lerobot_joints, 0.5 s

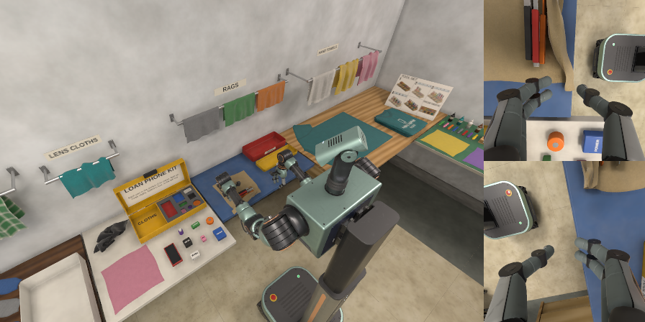R joints 18 -3 92 3 -108 12, 514 -199 865, 3 10 -99, 98 -18 2, 31, tips 0 -24 145, 12 24 146, -12 24 147. L joints 30 -10 72 5 -102 5, 570 111 866, -1 -22 -98, -100 2 0, 38, tips 0 28 145, 12 -27 147, -12 -27 147. Torso joints 763. Base. Camera -226 582 2072, 60 -41 -69, -59 -81 -3
{"right_j1.pos": 18.0, "right_j2.pos": -2.8, "right_j3.pos": 92.3, "right_j4.pos": 3.0, "right_j5.pos": -108.2, "right_j6.pos": 11.9, "right_grip.pos": 25, "right_thumb_x.pos": 0.0, "right_thumb_y.pos": -24.4, "right_thumb_z.pos": 145.3, "right_index_x.pos": 11.5, "right_index_y.pos": 23.6, "right_index_z.pos": 146.3, "right_middle_x.pos": -11.5, "right_middle_y.pos": 23.6, "right_middle_z.pos": 146.8, "left_j1.pos": 30.4, "left_j2.pos": -9.6, "left_j3.pos": 72.2, "left_j4.pos": 4.6, "left_j5.pos": -102.1, "left_j6.pos": 5.0, "left_grip.pos": 30, "left_thumb_x.pos": 0.0, "left_thumb_y.pos": 27.8, "left_thumb_z.pos": 145.5, "left_index_x.pos": 11.5, "left_index_y.pos": -27.1, "left_index_z.pos": 146.9, "left_middle_x.pos": -11.5, "left_middle_y.pos": -26.6, "left_middle_z.pos": 147.0, "t1.pos": 763.5, "forward.pos": 0.0, "left.pos": 0.0, "turn_left.pos": 0.0}

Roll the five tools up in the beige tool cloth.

{"right_j1.pos": 24.0, "right_j2.pos": -8.5, "right_j3.pos": 82.2, "right_j4.pos": -1.6, "right_j5.pos": -105.0, "right_j6.pos": 9.3, "right_grip.pos": 24, "right_thumb_x.pos": 0.0, "right_thumb_y.pos": -24.3, "right_thumb_z.pos": 145.0, "right_index_x.pos": 11.5, "right_index_y.pos": 23.1, "right_index_z.pos": 146.3, "right_middle_x.pos": -11.5, "right_middle_y.pos": 23.4, "right_middle_z.pos": 146.8, "left_j1.pos": 29.6, "left_j2.pos": -10.2, "left_j3.pos": 71.9, "left_j4.pos": 3.0, "left_j5.pos": -101.2, "left_j6.pos": 5.3, "left_grip.pos": 21, "left_thumb_x.pos": 0.0, "left_thumb_y.pos": 20.8, "left_thumb_z.pos": 144.2, "left_index_x.pos": 11.5, "left_index_y.pos": -21.6, "left_index_z.pos": 145.7, "left_middle_x.pos": -11.5, "left_middle_y.pos": -21.3, "left_middle_z.pos": 145.7, "t1.pos": 763.5, "forward.pos": 0.0, "left.pos": 0.0, "turn_left.pos": 0.0}
